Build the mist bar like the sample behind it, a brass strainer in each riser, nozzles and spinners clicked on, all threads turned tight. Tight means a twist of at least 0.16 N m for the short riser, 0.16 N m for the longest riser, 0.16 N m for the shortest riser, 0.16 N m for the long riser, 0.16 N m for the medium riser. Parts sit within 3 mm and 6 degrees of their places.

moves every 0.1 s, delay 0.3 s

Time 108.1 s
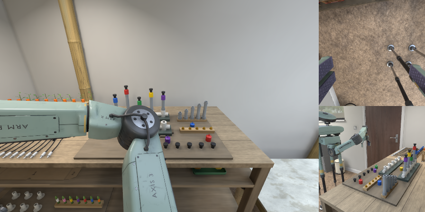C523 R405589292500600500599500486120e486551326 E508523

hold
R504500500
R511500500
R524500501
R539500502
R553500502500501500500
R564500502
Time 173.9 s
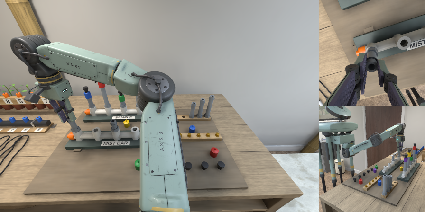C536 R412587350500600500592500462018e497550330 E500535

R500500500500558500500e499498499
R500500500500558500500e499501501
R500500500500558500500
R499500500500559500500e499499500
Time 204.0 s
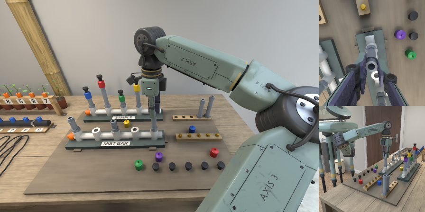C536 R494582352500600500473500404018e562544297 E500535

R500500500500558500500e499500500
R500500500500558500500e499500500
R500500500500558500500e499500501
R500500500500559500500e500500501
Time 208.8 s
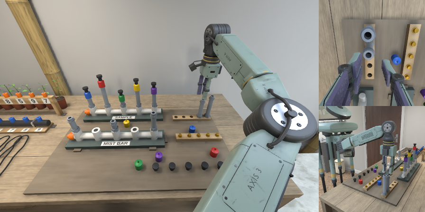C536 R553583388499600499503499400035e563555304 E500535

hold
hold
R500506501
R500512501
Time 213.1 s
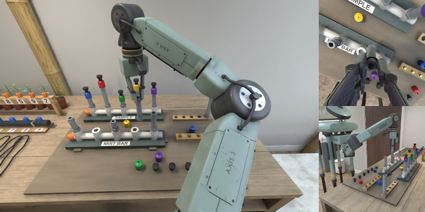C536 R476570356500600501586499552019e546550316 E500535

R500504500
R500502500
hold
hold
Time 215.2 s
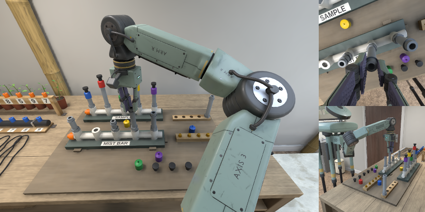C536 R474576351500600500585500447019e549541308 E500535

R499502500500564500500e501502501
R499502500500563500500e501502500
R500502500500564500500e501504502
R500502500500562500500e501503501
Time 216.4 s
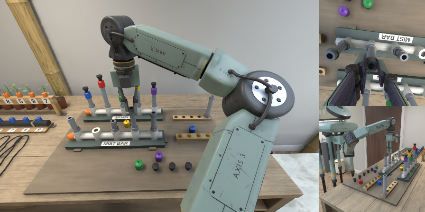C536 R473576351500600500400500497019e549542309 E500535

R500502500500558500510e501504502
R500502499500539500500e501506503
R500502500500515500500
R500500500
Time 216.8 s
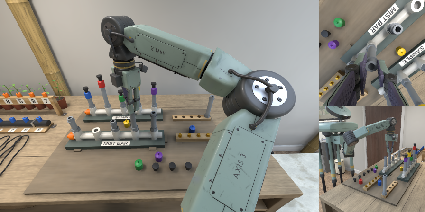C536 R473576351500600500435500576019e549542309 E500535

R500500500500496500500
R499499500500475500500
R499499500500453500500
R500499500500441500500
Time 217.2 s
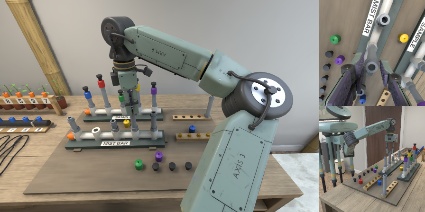C536 R474576351500600500465500594029e549543310 E500535

R501500500500439500500e499514509
R500500499500437500500e500503502
R500500499500438500500e500501501
R500500500500438500500e500500500
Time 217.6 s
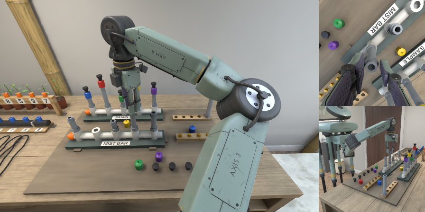C536 R473576351500600500421500561029e548549314 E500535

R500500500500438500500e500498499
R500500500500438500500e500501500
R500500500500438500500e500500500
R500501500500438500500e500500500
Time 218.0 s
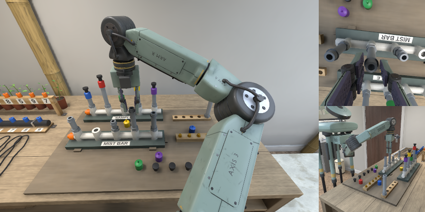C536 R473576351500600500403500476029e548550315 E500535

R501500500500438500500e501500500
R501500500500437500500e501498498
R500500500500437500500e500500500
R500500500500437500500e500502501
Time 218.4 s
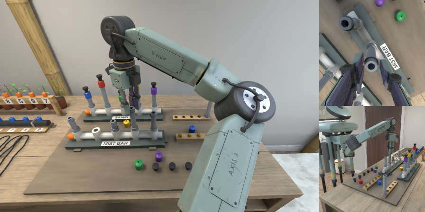C536 R473576351500600500457500410029e548550314 E500535

R500500500500438500500e500499499
R500500500500438500500e500501500
R500500500500439500500e500501501
R500500501500437500500e500498499
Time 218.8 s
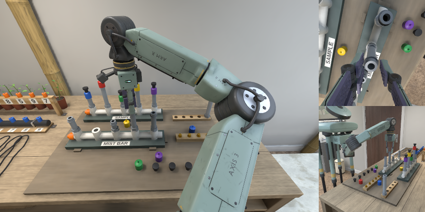C536 R474576351500600500543500410029e548550315 E500535

R501500500500438500500e500498499
R500500500500438500500e500500500
R500500501500441500486
R500500501500462500500
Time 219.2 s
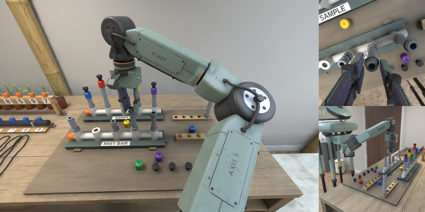C536 R474576351500600500597500478029e549550314 E500535

R500500500500486500500
hold
hold
hold
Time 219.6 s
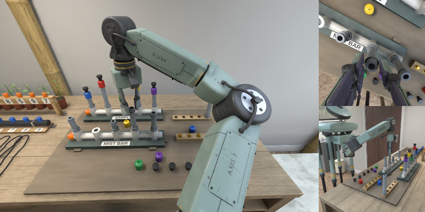C536 R474576351500600500586500551025e548553316 E500535

hold
hold
R500500499500524500500e502487492
R500500499500549500500
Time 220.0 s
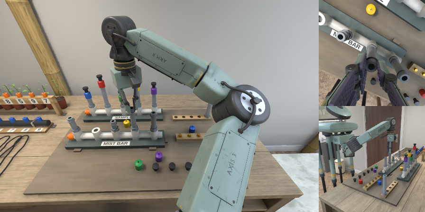C536 R474576351500600500585500552019e548553316 E500535

R500500499500562500500
R499500499500562500500
R499500499500562500500e499485490
R499500499500561500500e499495497
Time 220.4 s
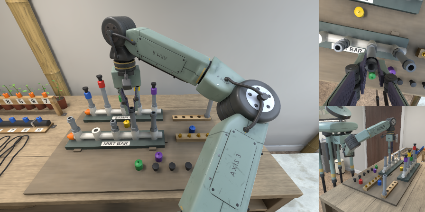C536 R474576351500600500599500510019e549548313 E500535

R499500499500563500500e499498499
R499500499500561500500e500499499
R499500499500563500500e500501501
R499500500500561500500e500500500
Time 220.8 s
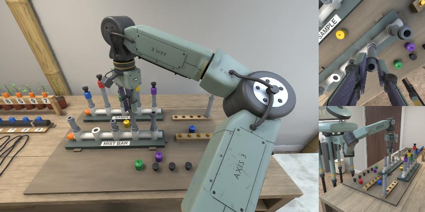C536 R474576351500600500571500430019e549542309 E500535

R499500500500562500500e500499499
R499500500500562501500e500502501
R499500500500563501500e501502501
R499500500500563500500e500499499
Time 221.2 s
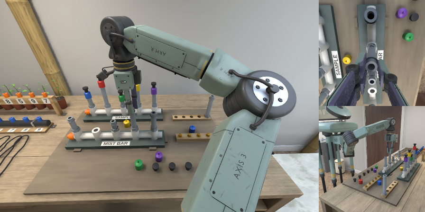C536 R474576351500600500479500402019e549541309 E500535

R500500500500562500500e500500500
R500500500500563500500e500502501
R500500500500562500500e500499500
R500500500500562500500e500499500
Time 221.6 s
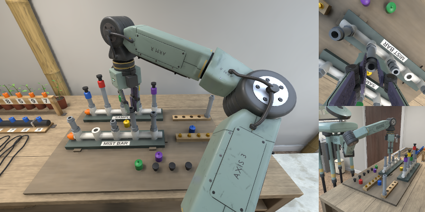C536 R473576351500600500416500446019e549541309 E500535

R500500500500562500500e500501501
R500500500500563500500e500500500
R500500500500563500500e500499499
R500500500500558500510e501503501
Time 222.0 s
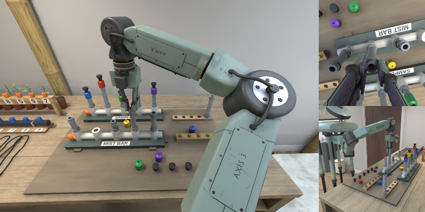C536 R473576351500600500405500531019e549542309 E500535

R500500500500537500500e501505503
hold
hold
R500500500500496500500
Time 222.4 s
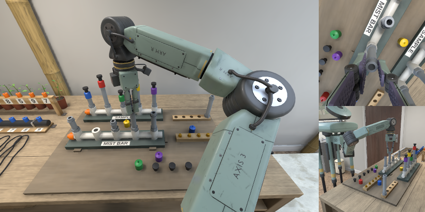C536 R473576351500600500459500591023e549542309 E500535

R500500500500475500500
R500500500500453500500
R500501500500440500500
R500500500500439500500e498514509
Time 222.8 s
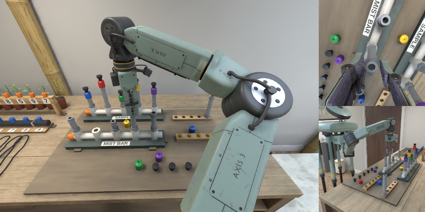C536 R474576351500600500460500592029e549543310 E500535

R499500499500439500500e499505503
R500500499500439500500e500502501
R500500500500438500500e501499499
R500500500500438500500e500496498
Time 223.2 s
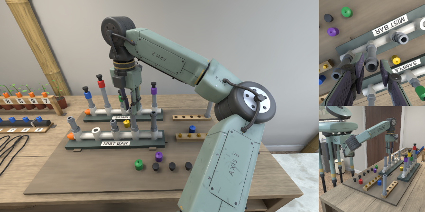C536 R473576351500600500405500531029e548550314 E500535

R500500500500438500500e500500500
R501500500500439500500e500500500
R501500500500438500500e501499499
R500500500501437500500e500500500
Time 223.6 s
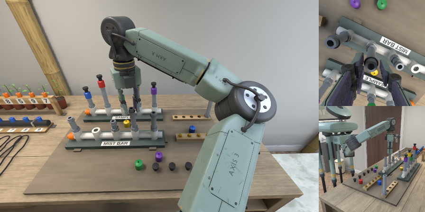C536 R473576351500600500416500445029e548550314 E500535

R500500500500438500500e500501500
R500501500500437500500e499501501
R500500500500437500500e500500500
R500500500500438500500e500500500
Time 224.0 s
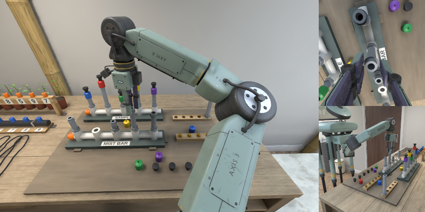C536 R473576351500600500489500401029e549550314 E500535

R501500500500437500500e500501501
R501500500500438500500e500500500
R500500500500437500500e500496498
R500500500500437499500e499500501
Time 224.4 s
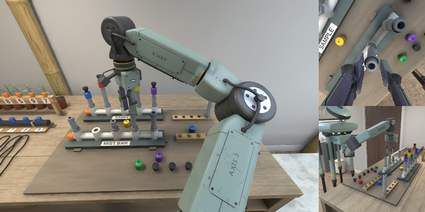C536 R474576351500600500570500429029e549550314 E500535

R500500501500439500500e499500501
R500500501500443500486
R500500500500464500500e499506504
R499500500500484500500
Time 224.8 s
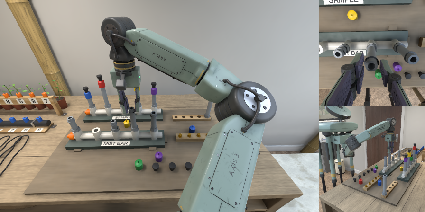C536 R474577351500600500599500512029e549550314 E500535

R500500500
hold
hold
hold
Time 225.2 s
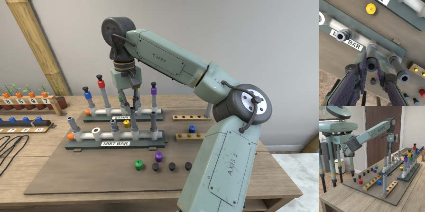C536 R474577351500600500585500553019e548552316 E500535

hold
R500500500500525500500
R500500499500550500500
R500500499500561500500
R499500500500562500500
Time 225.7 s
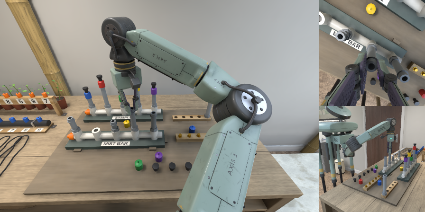C536 R474577351500600500591500542019e548551315 E500535

R499500500500561500500e499483488
R499500500500563500500e499493495
R500500500500562500500e500497498
R500500500500562500500e500499500
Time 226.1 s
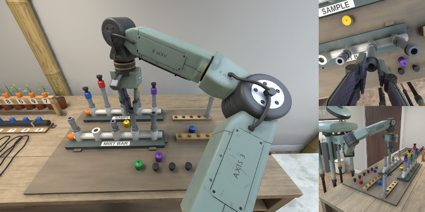C536 R474577351500600500594500467019e549544310 E500535

R500500500500562500500e500501501
R499500500500562500500e499500500
R499500500500563500500e499498499
R500500500500563500500e500501501
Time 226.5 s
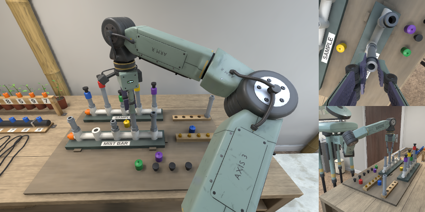C536 R474577351500600500523500403019e549542308 E500535

R500500500500562500500e500501501
R500500500500561500500e499502502
R500500500500563500500e499501501
R500500500500562500500e500503502
